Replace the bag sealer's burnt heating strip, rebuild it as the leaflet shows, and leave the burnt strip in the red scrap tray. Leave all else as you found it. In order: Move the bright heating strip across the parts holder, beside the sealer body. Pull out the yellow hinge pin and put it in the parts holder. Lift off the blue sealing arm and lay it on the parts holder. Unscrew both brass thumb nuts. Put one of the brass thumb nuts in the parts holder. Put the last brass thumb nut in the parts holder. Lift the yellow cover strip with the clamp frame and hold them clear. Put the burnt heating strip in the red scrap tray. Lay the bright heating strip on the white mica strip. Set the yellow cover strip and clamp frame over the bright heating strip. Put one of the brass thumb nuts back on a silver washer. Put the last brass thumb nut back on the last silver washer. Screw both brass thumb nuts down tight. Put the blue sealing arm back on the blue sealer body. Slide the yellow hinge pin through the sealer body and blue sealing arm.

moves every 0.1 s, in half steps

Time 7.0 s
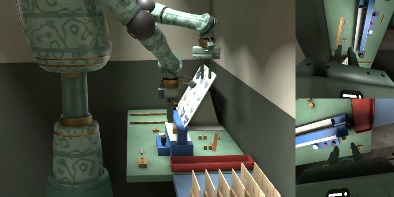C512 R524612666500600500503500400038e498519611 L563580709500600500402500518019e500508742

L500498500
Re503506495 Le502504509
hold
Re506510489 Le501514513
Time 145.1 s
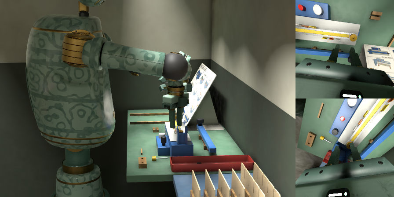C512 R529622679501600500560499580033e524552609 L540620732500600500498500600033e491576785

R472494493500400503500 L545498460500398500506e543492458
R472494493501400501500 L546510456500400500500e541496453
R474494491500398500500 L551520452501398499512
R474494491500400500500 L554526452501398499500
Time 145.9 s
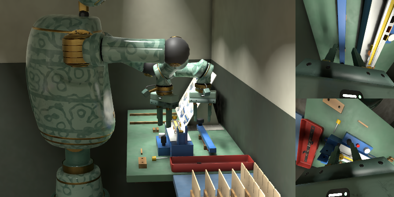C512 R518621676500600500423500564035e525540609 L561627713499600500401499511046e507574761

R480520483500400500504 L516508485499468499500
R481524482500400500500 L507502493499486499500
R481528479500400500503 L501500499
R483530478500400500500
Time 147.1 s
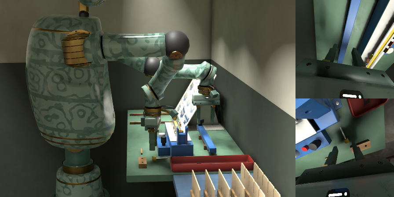C512 R507639663500600500490500400045e525536613 L563629712500600500400500496046e508574759

R493510493500470500500
R497502500500488500500
R497500500
hold
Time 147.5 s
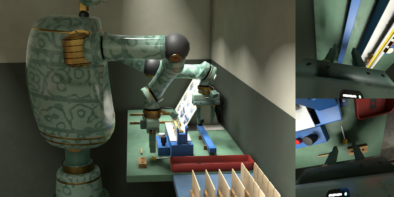C512 R507641663500600500505500400045e525537612 L563629712500600500400500496046e508574759

hold
hold
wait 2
R501512499500500500490 L499518499500500500497
R500526497500500500487e499530493 L497540500
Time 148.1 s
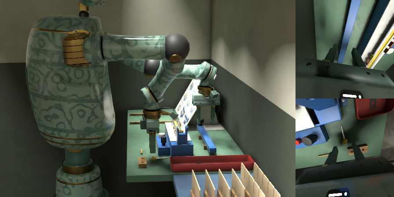C512 R507642662500600500504500400035e525538612 L563630711500600500400500496046e508575758

R500536497e499538490 L497560500
R500536497e498540491 L497570500501502499497
R500532497e496540490 L497560500
R500522500e496532490 L500540500
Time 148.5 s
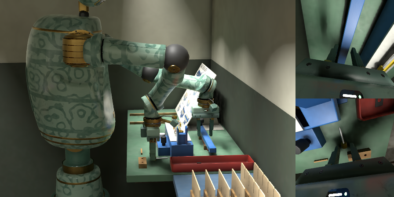C512 R507649662500600500504500400032e525547610 L563643711500600500400500497040e505580755

R500510500 L499520499
hold
hold
hold
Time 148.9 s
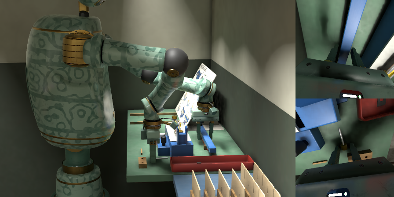C512 R507651662500600500504500400032e524549610 L563646711500600500400500497040e505581754

R500500500500500500468 L500500500500500500460
hold
hold
hold
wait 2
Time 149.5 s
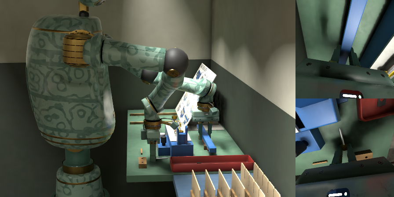C512 R507651662500600500504500400016e524549610 L563646711500600500400500497025e505581754

R499486501 L499482501
R500472500 L499464501
R501454501 L499444499
R503440503 L499430499
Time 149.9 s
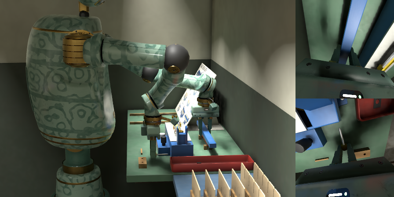C512 R507645662500600500504500400016e525545609 L563640711500600500400500497025e506579756

R510430508500500503500 L499412499
R516426509500500506500 L493400498
R522436513 L465406497
R523448511 L434424495
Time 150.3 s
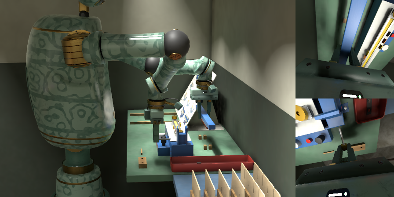C512 R511630664498600500504500400016e525533607 L559621711501600500400501497025e508571762

R518464508 L410456495499500501500
R510474505 L398482494
R504488502 L401498495500500503500e475506538
R500496500 L414504494
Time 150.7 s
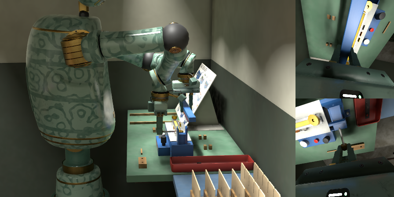C512 R513625665498600500504500400016e524529606 L540615711501600500400501497025e503570773

L446516494
L476524497
hold
L497504500
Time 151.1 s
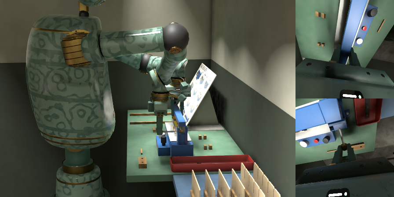C512 R513625665498600500504500400016e524529606 L533619710500600500400500497025e501573775

hold
hold
hold
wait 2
R504498502 L500508500
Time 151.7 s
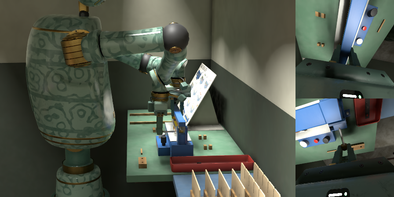C512 R513625665498600500504500400016e524529606 L532620710500600500400500497025e501573775

R508498500 L500520500
R508498500 L500526500
R503498500 L499526499
L497520500
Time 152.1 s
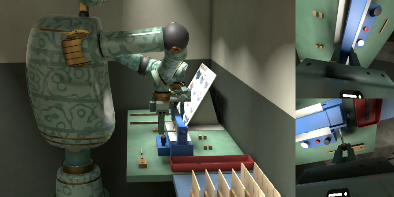C512 R515625665497600500504500400016e524529606 L533625710500600500400500497025e499576774

L499514501
hold
L500500500
hold
hold
L500498500
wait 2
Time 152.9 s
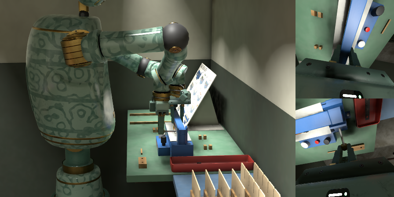C512 R515624665498600500504500400016e524529606 L533627710500600500400500497025e499577774

hold
R500498500 L497500500500500500515
R506500500
R508500500
R510500499 L500498500
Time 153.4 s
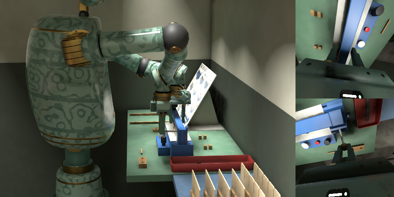C512 R516625665498600500505500400016e524529606 L532627710500600500400500497040e499577774

R511498501
R511498501 L500494500
R508498500 L500490500
R508500500 L500490500
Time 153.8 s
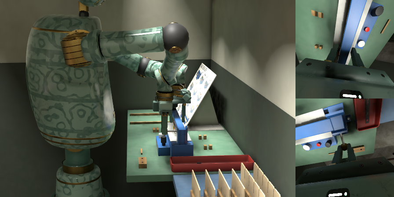C512 R518624665497600500504500400016e524529606 L533626710500600500400500497040e499577774

R511500501 L499490499
R511500501 L499488499
R508498500 L500488500
R508498500 L500488500
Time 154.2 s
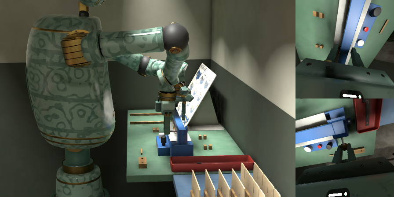C512 R521625665497600500504500400016e524529606 L533624710500600500400500497040e500575774

R511498501 L497488500
R511500501 L497488500
R511500501 L500488500
R508498500 L500488500
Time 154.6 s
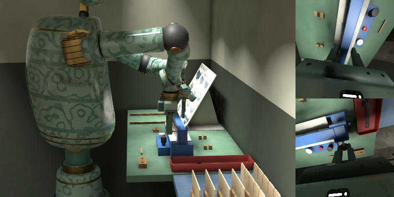C512 R523625666498600500505500400016e524529606 L533621710500600500400500497040e501573775

R508498500 L500488500
R511500501 L500488500
R511500501 L500488500
R508498500 L499488499
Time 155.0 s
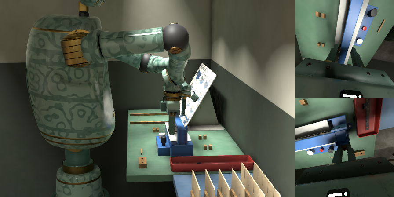C512 R525625666497600500504500400016e524530606 L533619710500600500400500497040e501572775

R508498500 L499488499
R510500499 L497490500
R508500500 L499490501
L500494500
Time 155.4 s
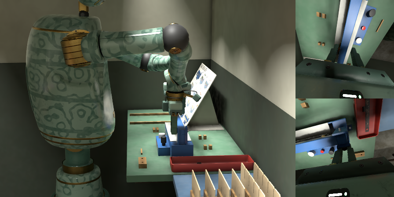C512 R527625666497600500504500400016e524530606 L532617710500600500400500497040e502570775

hold
hold
hold
R500500500
hold
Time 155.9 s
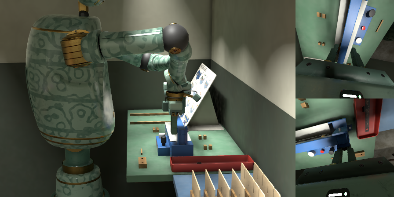C512 R527625666497600500504500400016e524530606 L532617710500600500400500497040e502570775

hold
hold
R500498500500500500518 L499482501
R500496500 L494464505500500500505
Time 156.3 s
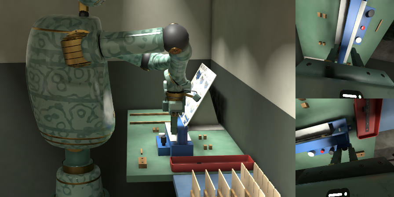C512 R527625666497600500504500400034e524530606 L532614710500600500400500497040e502569775

R494480500 L482448516
R487460498500502500508 L469440531500500500505
R475436490 L461440540
R466420483500500500508 L459448542
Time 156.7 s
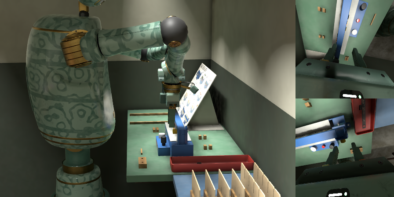C512 R524614664498600500504500400050e523524603 L526602717501600500400501497050e501560783

R462416475 L467462532
R462422472 L478476520
R470440479 L490488509
R481462485
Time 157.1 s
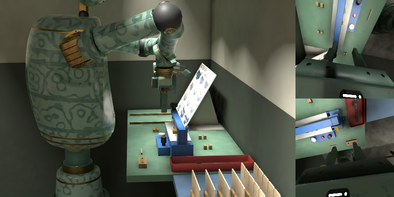C512 R517600660498600500504500400050e518513595 L522598721500600500400500497050e498555788

R490480492
hold
hold
hold
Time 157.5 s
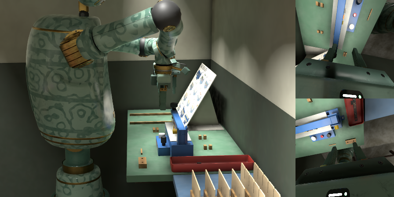C512 R516598659498600500504500400050e517511594 L522598721500600500400500497050e498555788

hold
hold
hold
hold
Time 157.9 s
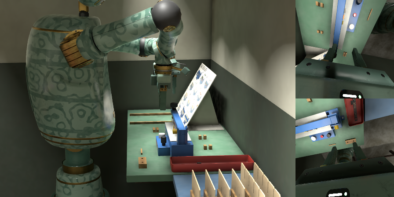C512 R516598659498600500504500400050e517511594 L522598721500600500400500497050e498555788

hold
hold
hold
hold
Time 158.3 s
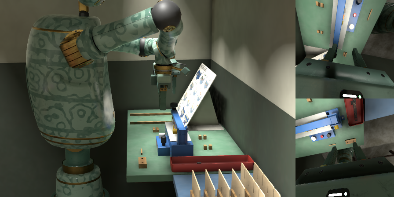C512 R516598659498600500504500400050e517511594 L522598721500600500400500497050e498555788

done
